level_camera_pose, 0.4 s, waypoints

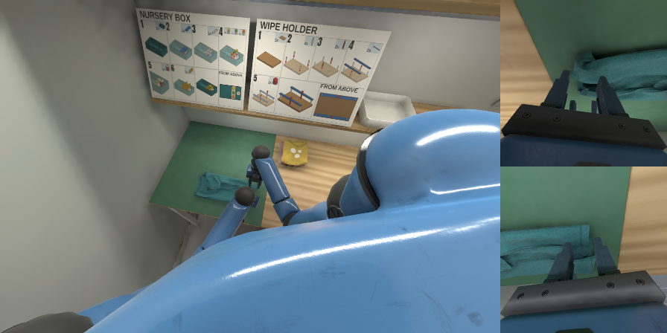R 23 808 349, -10 97 -22, 98 6 -20, 36. L -1 802 267, 8 96 27, -90 -5 44, 46. Base. Camera 856, 0 87 49, 100 0 0
R506702337490597478598506480036 L500700317508596527410495544046 B500500500

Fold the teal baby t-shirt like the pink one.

R506708337 L500708317508596527411495545046
